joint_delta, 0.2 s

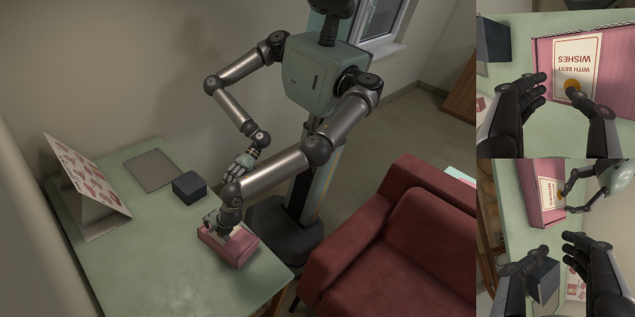R joints 62 20 -109 111 13 -77 87, 518 73 930, 78 23 -58, 56 15 82, 21, tips 0 -20 145, 23 19 147, 0 18 147, -23 18 146. L joints 79 21 -106 38 -63 35 31, 655 185 873, -8 -45 -89, -16 88 -44, 31, tips 0 25 145, 23 -23 146, 0 -23 146, -23 -23 146. Torso joints 812. Base. Camera 1029 762 1824, -46 -60 -65, -82 56 7

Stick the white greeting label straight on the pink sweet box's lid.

R504496490498525499485499t500500500i500500500m500500500r500500500 L498499499498501501499505t500506501i500500500m500500500r500500500 T499 B500500500
